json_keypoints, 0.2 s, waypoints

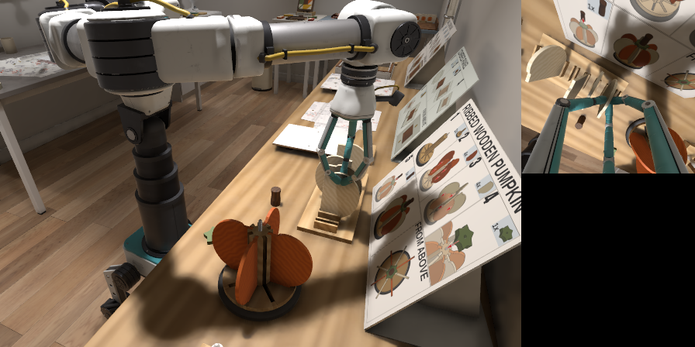R 631 -83 924, 0 0 -100, 11 -99 0, 1, tips 0 -9 198, 4 5 198, -4 5 198. Camera 757 -675 1303, -40 75 -53, 88 48 1
{"arm": {"points": [630.5, -83.4, 1044.0, 629.7, -72.6, 924.0, 632.1, -93.8, 924.0], "thumb": [0.0, -8.7, 198.3], "index": [4.0, 4.7, 198.1], "middle": [-4.2, 4.7, 197.6]}}

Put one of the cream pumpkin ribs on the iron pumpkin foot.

{"arm": {"points": [629.5, -83.7, 1051.7, 626.1, -49.6, 931.8, 633.8, -117.2, 931.7], "thumb": [0.0, 22.0, 183.1], "index": [-30.7, -18.3, 175.9], "middle": [29.6, -17.0, 176.4]}}
